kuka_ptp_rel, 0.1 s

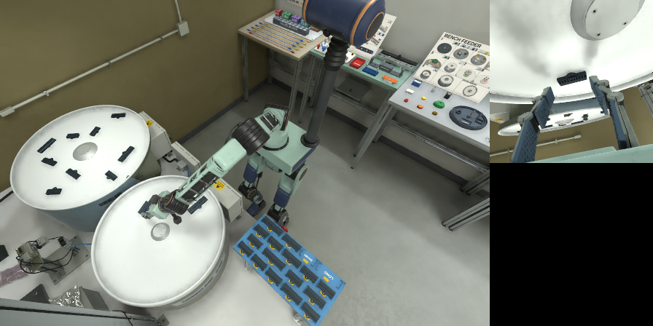R joints -26 53 -37 91 -29 31 -82, 646 -174 56, 25 -66 -71, 93 36 0, 66. Torso joints 424. Base. Camera 657 446 1011, -40 -41 -82, -70 72 -3

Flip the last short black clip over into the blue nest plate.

PTP_REL {A1 0.35, A2 0.28, A3 0.14, A4 -0.34, A5 0.07, A6 -0.07, A7 -0.07}
GRIP(75.4)
